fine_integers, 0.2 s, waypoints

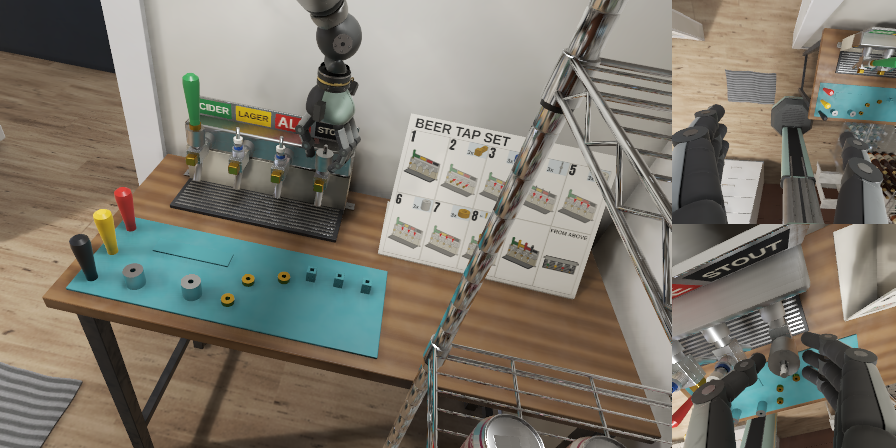R 647 -455 180, -1 0 -100, -26 -96 0, 42, tips 0 -31 145, 23 28 146, 0 29 147, -23 28 147. L 537 144 543, 0 0 -100, 0 -100 0, 126, tips 0 76 145, 23 -74 147, 0 -74 147, -23 -74 147. Base. Camera -111 -552 671, 75 5 -66, 17 -98 12
64690,-45489,18046,31099,-4194,-155,4203,0,-3057,14479,2303,2809,14624,0,2917,14685,-2303,2817,14679,53652,14424,54306,-31401,-6,37,12610,0,7573,14487,2303,-7403,14656,0,-7403,14656,-2303,-7403,14656,0,0,0

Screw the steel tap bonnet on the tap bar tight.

64681,-45514,18007,31093,-4255,-156,3402,0,-2557,14479,2303,2359,14624,0,2367,14685,-2303,2366,14679,53673,14421,54298,-31405,-7,50,12610,0,7573,14487,2303,-7403,14656,0,-7403,14656,-2303,-7403,14656,8,4,1
